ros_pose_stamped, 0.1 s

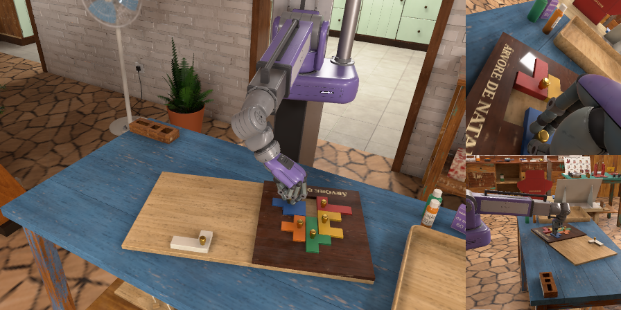R 611 9 43, -4 3 -100, 30 95 2, 6, tips 14 35 122, 23 54 121, 6 60 123, -8 29 67, -17 31 59. Camera 1398 -34 661, -83 -11 -54, -15 99 3
pose: {position: {x: 0.6112, y: 0.0091, z: 0.0429}, orientation: {x: -0.150, y: -0.988, z: -0.013, w: 0.021}}
gripper: {position: 0.0064}
thumb: {thumb_x: 0.0145, thumb_y: 0.0353, thumb_z: 0.1220}
index: {index_x: 0.0234, index_y: 0.0539, index_z: 0.1207}
middle: {middle_x: 0.0062, middle_y: 0.0596, middle_z: 0.1229}
ring: {ring_x: -0.0079, ring_y: 0.0292, ring_z: 0.0668}
little: {little_x: -0.0172, little_y: 0.0307, little_z: 0.0593}

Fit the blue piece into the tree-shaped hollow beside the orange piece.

pose: {position: {x: 0.6109, y: 0.0092, z: 0.0430}, orientation: {x: -0.150, y: -0.988, z: -0.013, w: 0.021}}
gripper: {position: 0.0081}
thumb: {thumb_x: 0.0145, thumb_y: 0.0345, thumb_z: 0.1219}
index: {index_x: 0.0236, index_y: 0.0549, index_z: 0.1208}
middle: {middle_x: 0.0062, middle_y: 0.0602, middle_z: 0.1228}
ring: {ring_x: -0.0079, ring_y: 0.0291, ring_z: 0.0678}
little: {little_x: -0.0168, little_y: 0.0310, little_z: 0.0605}
